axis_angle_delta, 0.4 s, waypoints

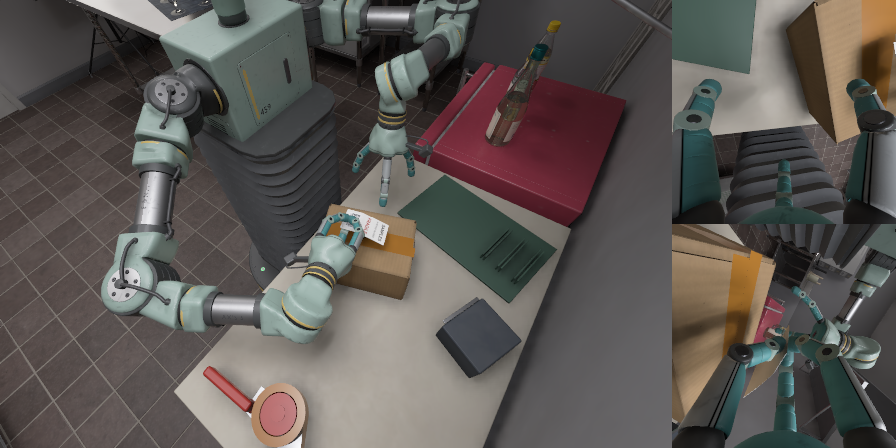R 434 -154 208, -30 91 -28, 5 31 95, 0, tips 0 -6 146, 6 5 146, -5 6 146. L 417 17 175, 7 -19 -98, 51 -84 20, 142, tips 0 82 147, 71 -41 147, -71 -41 146. Base. Camera 661 -438 754, -37 41 -83, 79 61 -6

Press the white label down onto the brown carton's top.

right position: 0.2 0.2 -1.1; rotation: -0.91 0.39 0.16 9.9; gripper: 1.1; thumb: 0.0 1.5 -0.9; index: -1.8 -1.2 -1.4; middle: 1.9 -1.3 -1.5
left position: 0.3 -1.4 0.0; rotation: -0.08 0.45 0.89 0.5; thumb: 0.0 0.0 0.0; index: 0.1 0.0 -0.1; middle: 0.0 0.0 0.0
base: 0.0 0.0 0.0
